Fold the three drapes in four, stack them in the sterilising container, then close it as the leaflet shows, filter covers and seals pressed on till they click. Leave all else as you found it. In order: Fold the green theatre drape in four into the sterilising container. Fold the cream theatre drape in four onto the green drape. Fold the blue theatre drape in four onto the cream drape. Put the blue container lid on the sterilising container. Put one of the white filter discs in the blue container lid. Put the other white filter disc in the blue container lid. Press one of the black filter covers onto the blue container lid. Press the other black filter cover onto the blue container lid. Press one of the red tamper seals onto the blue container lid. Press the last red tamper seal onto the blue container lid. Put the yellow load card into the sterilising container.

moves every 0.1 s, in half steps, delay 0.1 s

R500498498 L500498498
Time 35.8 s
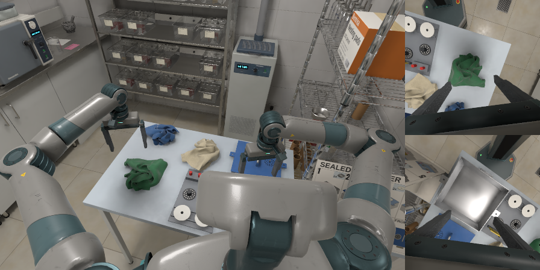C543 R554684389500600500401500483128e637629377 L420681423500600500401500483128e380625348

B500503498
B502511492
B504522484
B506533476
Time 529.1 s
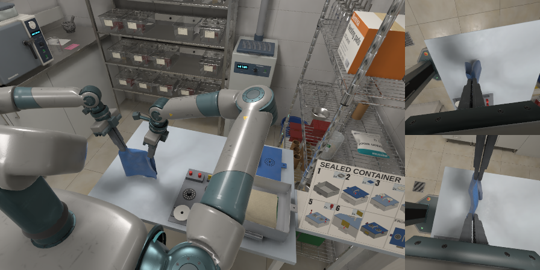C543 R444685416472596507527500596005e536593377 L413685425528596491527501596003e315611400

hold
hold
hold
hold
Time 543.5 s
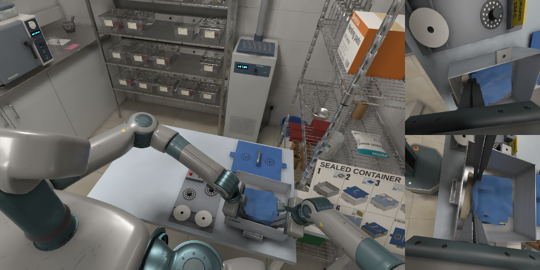C543 R572721359480593529533478592004e600625261 L542721369534593510533478592003e446632397

R498498498
hold
L498498498
R498498498500500500510 L498498498500500500512
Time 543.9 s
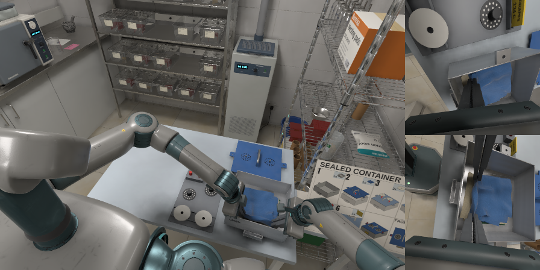C543 R572721359480593530533478592004e600625261 L542721369535593510533478592003e446632397

R498498498498498500500 L498496498498500500500
R498498498496498500500
R498496498 L498494498
L498496498498500500500
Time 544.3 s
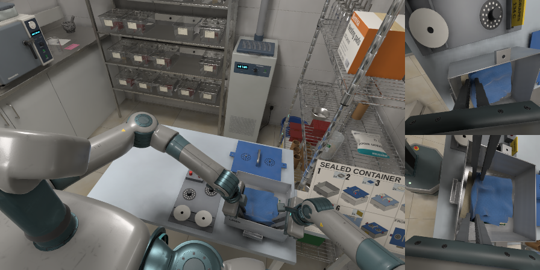C543 R572721359479593529532479592014e600625262 L542721369534593510533478592015e446632397

hold
hold
hold
R496486496498500500500 L498486496498500500500
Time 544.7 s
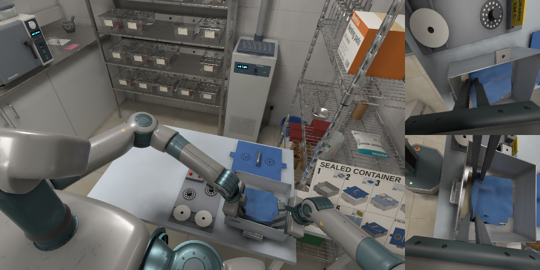C543 R572721359479594528532479592014e600625262 L542721369534594509533479592015e445632398

R496474496496500500500 L498474496496500502500
R495462494494500501500 L495462494494500503500
R495458494492500503500 L495458494492500503500
R495456494492500503500 L495456494492500503500
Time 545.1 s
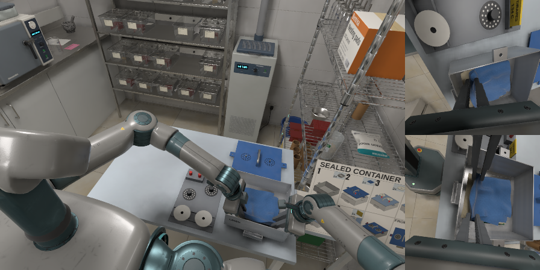C543 R572717358479594526532482593014e600624261 L542717369533594507533482593015e445630398

R495454494492500503500 L495456494492498503500
R496448496492500503500 L496448496490498503500
R494440501490500503500 L496440498490498503500
R494434505490498503500e503492514 L494432503490498503500e493466507
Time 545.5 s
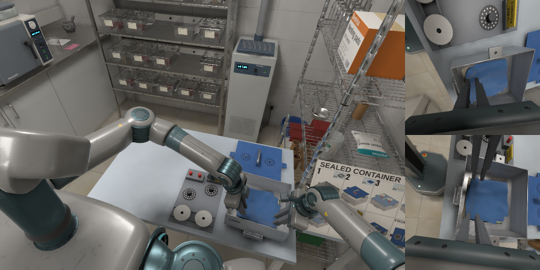C543 R572710358477595522533486593014e600624261 L542710368532595503532487594015e444627399

R495430507490498503500e504488524 L494430503490498503500
R495430507490498503500e505486526 L492430505490498503500
R493432507490498503500e505484526 L492432505490498503500
R494450503e504488522 L494450503
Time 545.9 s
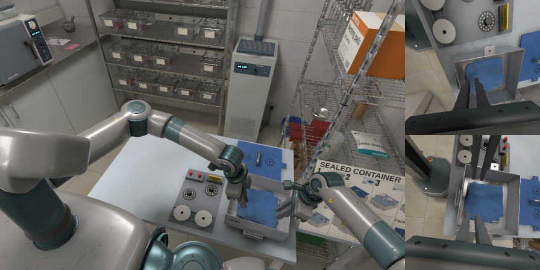C543 R571699359475595517532492594014e600622264 L541699369530595498532492595015e443622400

R496470500
hold
hold
hold
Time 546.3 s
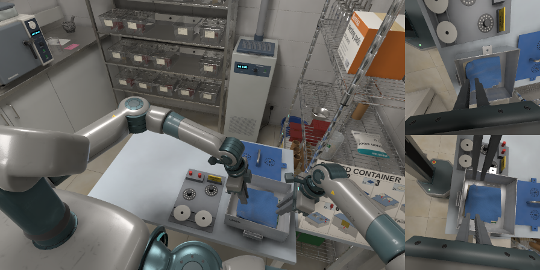C543 R571694359475596515532494595014e600621265 L541694369529595496531495595015e442619401

hold
R496498522498514500531 L474498501500500504540
R496498547494526499500 L452498503501500506540
R496496567492536497500 L434500504499498508540
R497496573492540497500 L426500507499498510540
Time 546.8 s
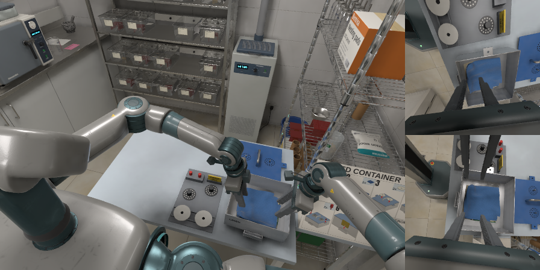C543 R571694361475596515535495594046e601620268 L540694369528596496531495595039e440618402

R497496573492544497500 L424500505499498510532
R497496571492544497500 L424500503501498510500
R499496570491544495500 L426500501501498510500e466486519
R497496573493542495500 L426498503501498510500e464482520
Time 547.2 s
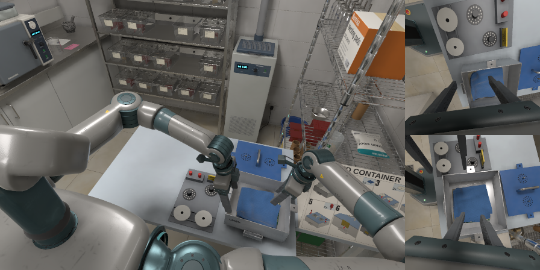C543 R571694374480597515557499582045e602618281 L527695371523597496530497595095e434617406

R497496575493542495500 L424498505499498512500
R497496573493542495500 L424498505499498512500
R497496573492544497500e488480586 L424500505499498510500
R497496573494544497500 L426500505499498510500
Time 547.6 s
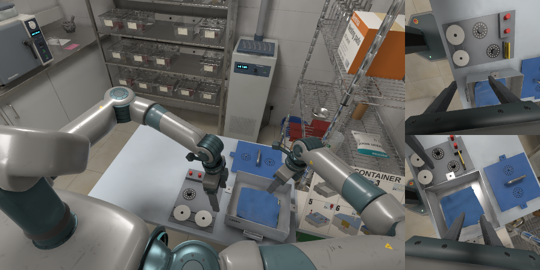C543 R571694385486598514575501567045e601616294 L516695371518598496529498596095e428614409

R497502577496544496500 L432504503501498510500
R498508581500542496500 L440510502501498508500
R498516583502542498500 L446514499501498508500
R498518585502542498500 L448516499501498506500
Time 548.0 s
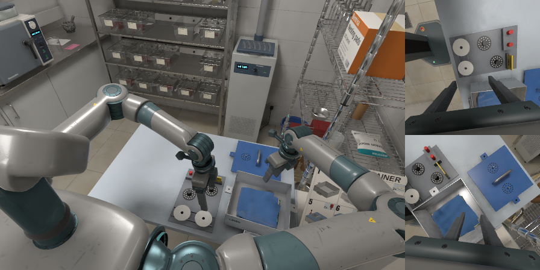C543 R571695398491599514588502547045e599614307 L505696372513599497528500596095e422613412

R496518587504542498500 L448516499501498506500
R496518585504542498500 L448516499503498506500e481502508
R496518585504542498500 L448516499503498508500e481498508
R498516585504542498500 L447516497e482496506
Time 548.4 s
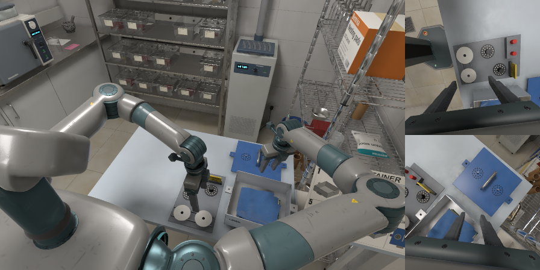C543 R571698411495599516597501525045e595614319 L497698373510599497527500596095e417614414

R498518585504542498500 L450518499501498508500e479500508
R498518585504542498500 L450516499501498506500e477506508
R496518585504542498500 L448516499501498506500
R498518585504540498500 L450518499501498506500
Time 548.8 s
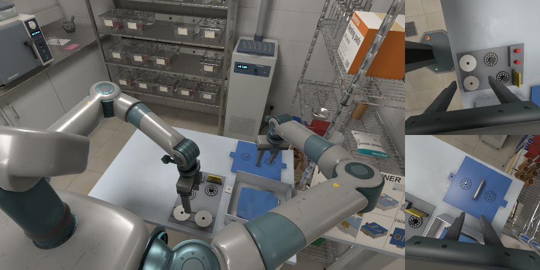C543 R571701425500598518600500502045e589616332 L489701373506600498526500597095e414613415

R500524584504534498500 L456526500503498506500
R504528586504526500500e444522584 L462534500503498508500
R508534586504522502500 L468542499
R510534581504518502500 L472542497501500506500
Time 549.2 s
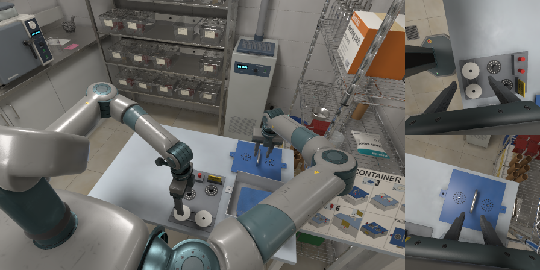C543 R571705439504598519598499482045e582618344 L482705373503600499525500597095e411615416

R506524558 L480532498500500504500
R501512532504506500500
hold
hold
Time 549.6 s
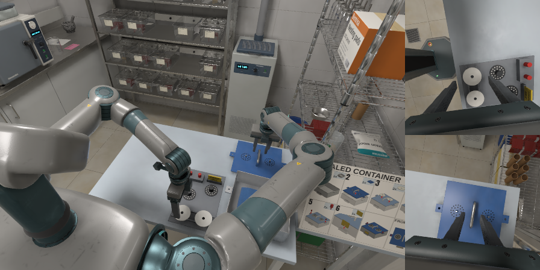C543 R573710450504598519597501474045e575622354 L479711373500600500525500597095e411618416

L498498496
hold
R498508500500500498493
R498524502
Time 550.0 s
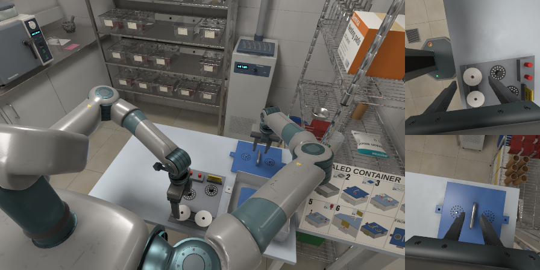C543 R573710450505598521597501474045e575622353 L479711373500600500525500597095e411618416

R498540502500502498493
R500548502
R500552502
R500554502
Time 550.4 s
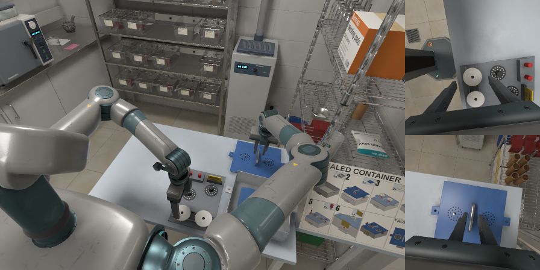C543 R573715451505598520596500473031e573625355 L479711373500600500525500597095e411618416

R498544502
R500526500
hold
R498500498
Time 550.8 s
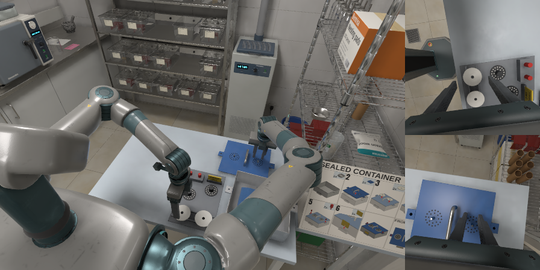C543 R573723451505598520596500473031e572630356 L479711373500600500525500597095e411618416

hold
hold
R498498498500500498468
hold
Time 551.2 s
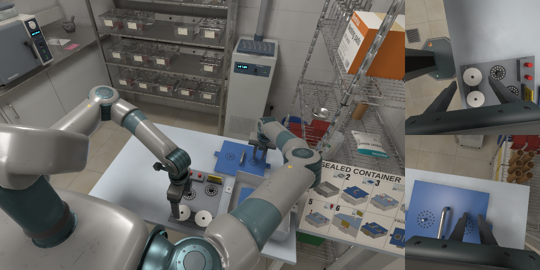C543 R573724451506598520596500473029e572630356 L479711373500600500525500597095e411618416

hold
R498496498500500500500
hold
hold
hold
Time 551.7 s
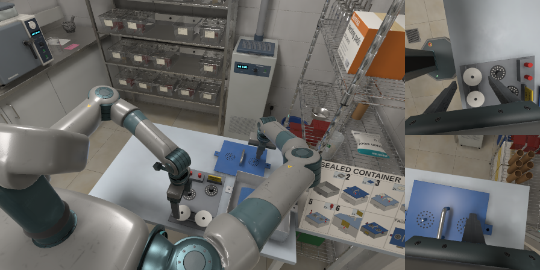C543 R573724452506598520596500473000e571630356 L479711373500600500525500597095e411618416

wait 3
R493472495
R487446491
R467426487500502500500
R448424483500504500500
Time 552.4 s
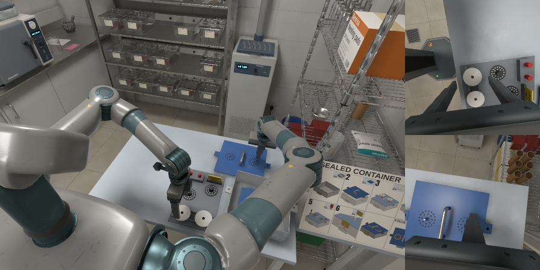C543 R573722451506598520596500473000e572628356 L479711373500600500525500597095e411618416

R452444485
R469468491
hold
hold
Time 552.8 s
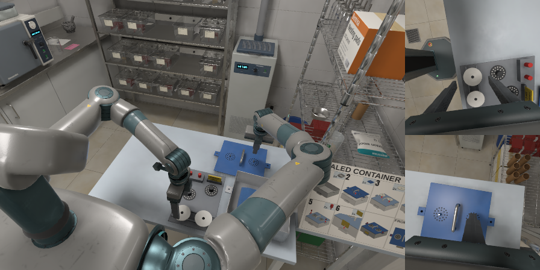C543 R566711449506598520596500472000e574622354 L479711372500600500525500597095e411618416

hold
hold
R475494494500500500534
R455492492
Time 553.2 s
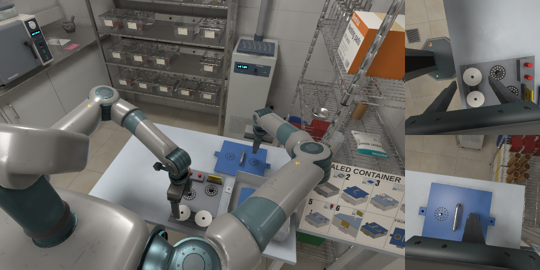C543 R566711449506598520596500472000e574622354 L479711373500600500525500597095e411618416

R439492492500500502500
R435494492
R438502498
R446514503e476504526
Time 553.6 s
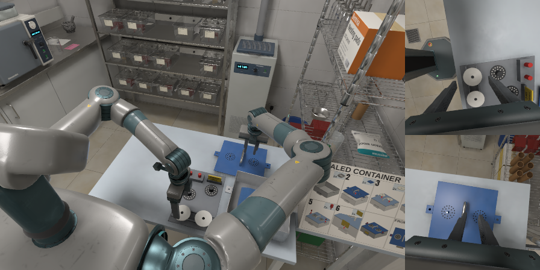C543 R559711448506598520596500471034e574621355 L479711373500600500525500597095e411618416

R463532508
R481548508
R493558509
R499562506
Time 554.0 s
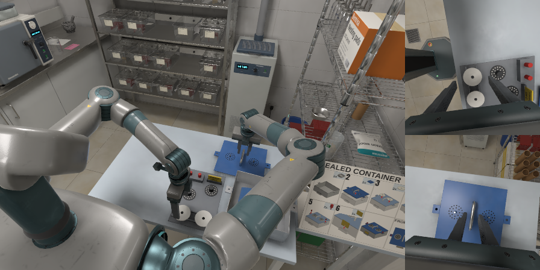C543 R552715449505598520596501471034e571622358 L479711373500600500525500597095e411618416

R498546504
hold
hold
hold
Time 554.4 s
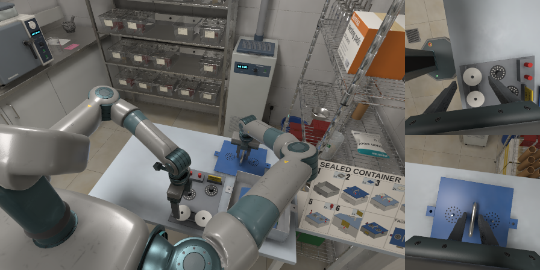C543 R552723451505598520596501471034e569627359 L479711373500600500525500597095e411618416

hold
R498498498500500498466
hold
hold
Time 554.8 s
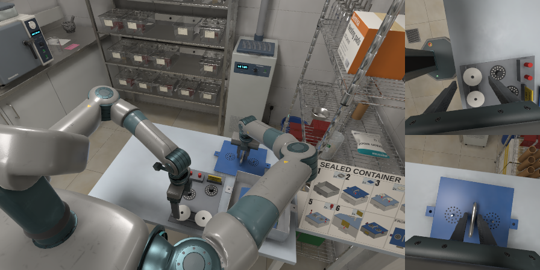C543 R552724451505598520596500471014e569628359 L479711373500600500525500597095e411618416

R498496498500500500500
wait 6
R498482500
R498468500
R498454502
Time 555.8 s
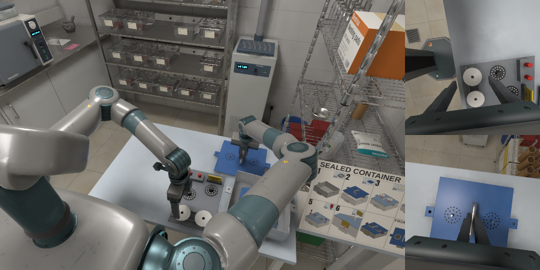C543 R552723451506598520596500471011e569627359 L479711373500600500525500597095e411618416

R498448500
R498438496
R497430494
R499424494
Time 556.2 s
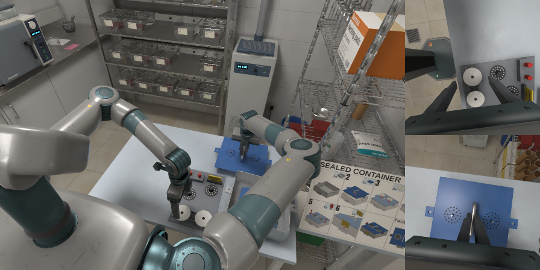C543 R553715451506598520596500471011e570624359 L479711373500600500525500597095e411618416

R499424492
R499424492
R501426488
R503436472
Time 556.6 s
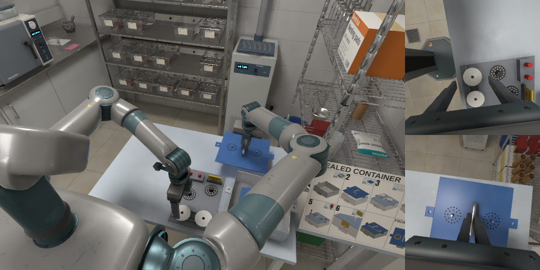C543 R553706450505598520596500471011e572618357 L479711373500600500525500597095e411618416

R505450451
R506460437e538470452
R507468427
R508476421
